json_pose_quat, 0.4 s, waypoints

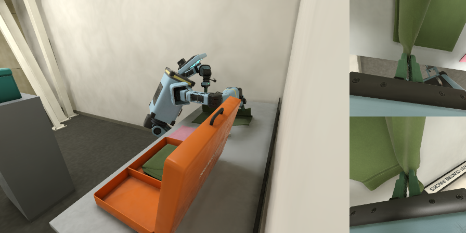R 602 -327 109, 48 19 -85, 54 70 47, 7. L 350 -47 205, -8 -7 -99, -66 -74 10, 6. Base. Camera -214 -1630 678, 14 91 -39, 98 -18 -7
{"right": {"position": [0.602, -0.327, 0.109], "rotation": [0.198, 0.342, 0.900, 0.184], "gripper": 0.007}, "left": {"position": [0.350, -0.047, 0.205], "rotation": [0.047, 0.933, -0.355, -0.023], "gripper": 0.006}, "base": [0.000, 0.000, 0.000]}

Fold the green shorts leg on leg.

{"right": {"position": [0.609, -0.317, 0.109], "rotation": [0.197, 0.339, 0.901, 0.184], "gripper": 0.006}, "left": {"position": [0.355, -0.037, 0.205], "rotation": [0.048, 0.935, -0.351, -0.023], "gripper": 0.007}, "base": [-0.004, -0.006, -0.006]}
